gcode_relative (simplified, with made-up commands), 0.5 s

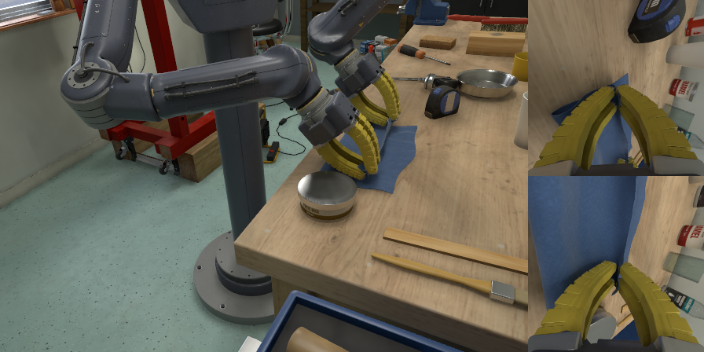R 657 21 23, 43 48 -76, 60 47 64, 0. L 514 196 24, 53 41 -74, 59 45 67, 0. Camera 1138 -398 429, -77 32 -55, 43 90 -7

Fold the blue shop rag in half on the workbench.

T1 G91 G1 X5.3 Y4.4 Z6.5 A0.0 B0.0 C0.0 S41.9
T2 G91 G1 X5.5 Y4.1 Z5.6 A0.0 B0.0 C0.0 S42.2
